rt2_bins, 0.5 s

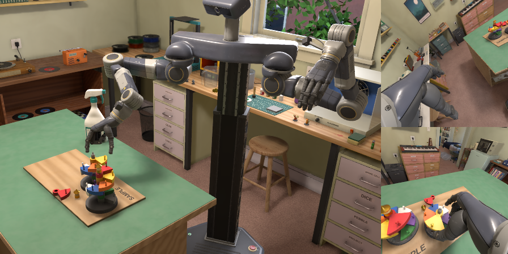R 453 -408 158, 44 10 -89, 22 -98 0, 52, tips 15 2 125, 14 93 125, 7 44 73, -10 41 63, -22 39 57. L 373 339 437, 2 -5 -100, -92 38 -4, 96, tips 15 12 123, 21 -106 124, 4 -106 125, -13 -107 122, -28 -104 102. Base. Camera 1634 304 885, -87 -25 -42, -29 96 3

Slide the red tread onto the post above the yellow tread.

0 136 104 148 130 127 163 131 128 133 128 128 122 128 128 128 128 128 127 130 129 128 129 128 128 128 128 128 128 0 128 128 128 128 128 128 128 128 128 128 128 128 128 128 128 128 128 128
